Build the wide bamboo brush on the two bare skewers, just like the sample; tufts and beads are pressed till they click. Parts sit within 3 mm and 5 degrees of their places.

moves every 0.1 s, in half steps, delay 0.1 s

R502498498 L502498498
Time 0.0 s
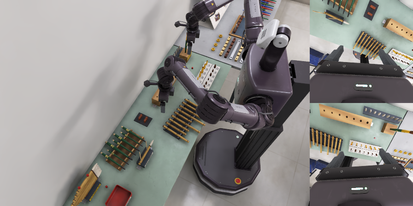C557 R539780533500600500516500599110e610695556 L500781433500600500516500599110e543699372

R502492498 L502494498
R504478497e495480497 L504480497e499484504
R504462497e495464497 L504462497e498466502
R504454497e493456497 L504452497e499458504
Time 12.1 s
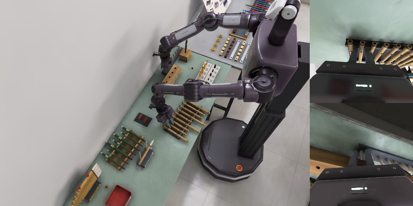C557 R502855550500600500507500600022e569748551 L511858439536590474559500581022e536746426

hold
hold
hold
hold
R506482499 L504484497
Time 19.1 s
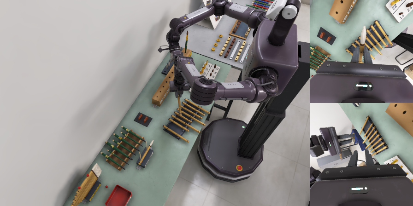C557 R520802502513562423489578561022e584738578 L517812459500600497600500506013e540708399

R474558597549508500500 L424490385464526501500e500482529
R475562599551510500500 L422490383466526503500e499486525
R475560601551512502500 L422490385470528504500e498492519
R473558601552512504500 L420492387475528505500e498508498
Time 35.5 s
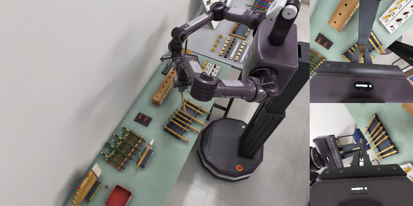C557 R524804483514553416487585552010e583748574 L526811474498599511599501517013e539707401

L496482521
hold
R513510483 L498484519
R508506490500498500500 L500492510504500501500
R504500497500500500512 L502498500502500500500
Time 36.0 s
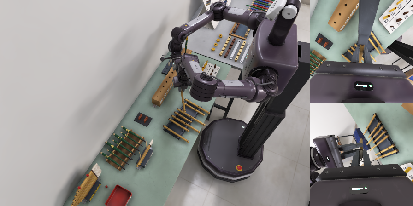C557 R524804483514553416488585552010e583748574 L526811474498599511599500517013e539707401

R502500498 L502500498500500500500
R502500498500500502500
R502498500
R503496504 L502498498
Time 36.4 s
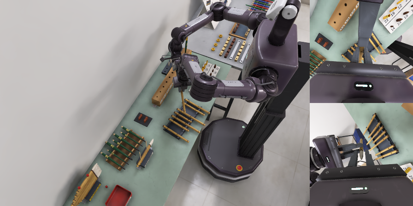C557 R524804482514553416487585552022e583749574 L526811474498599511599500517013e539707401

R501488514 L503500493
R496480531 L502504487498502500500
R491474557504500499500 L489504467494506499500
R487478580512502498500 L474502442487510498500
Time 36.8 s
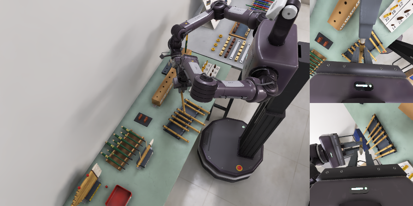C557 R523801490514554417487584553022e584745576 L525812470498600508599500514013e540707400

R485500597524504499500 L453498418477516498500e501502494
R484528603535506499500 L437494398469524498500
R481548608543508500500 L429492388465526499500
R479558610549508498500e480462482 L424490387465526501500
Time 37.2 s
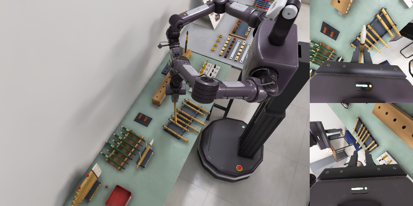C557 R519804509511569429491572569022e585738578 L513812452500600491600500501013e540707398

R480562612551510500500e480466480 L422490387468528502500e499484527
R480560612551512502500 L422490385470528504500e497494515
R482560612550512504500 L420490387475528505500e495510497
R482560612550512504500 L421496389479528506500e496524482
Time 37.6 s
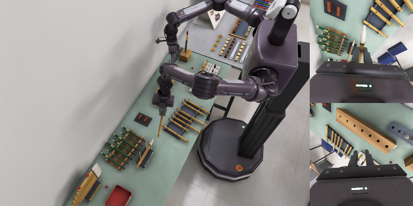C557 R515818535507591458497542591022e582732576 L495810428494595470598500480013e541704401

R481558608550512504500 L419500390485528507500e498530470
R482560602546510505500 L422506393489526504500e499540464
R485566580536508507500 L433516407491524504500e497552464
R493566555525506505500 L447522429495520503500e498552470
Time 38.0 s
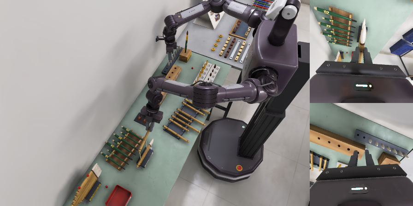C557 R510833560501600494505506600022e578733571 L476812403483591462591499459013e541713391

R498554529513504504500 L469522457498512502500e498540482
R502534510 L488516482e497528495
R504518501 L499508494500502502500e496522499
R504508499 L502502500e496514503
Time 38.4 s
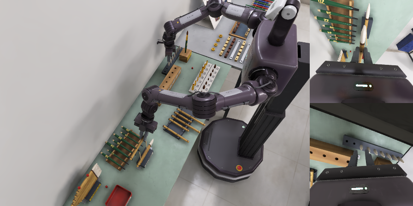C557 R509841564500600500507500600022e577738569 L471816396480590462589500454013e541718388

Le495508507
R504500499
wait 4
L504496501
R506498499
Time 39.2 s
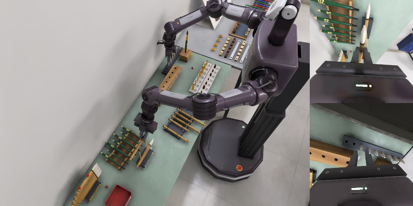C557 R509842563500600500507501600022e576738569 L471816396480590462589500454013e541719387

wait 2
L502498502
hold
L506498501
R504498501 L513498495498500500500
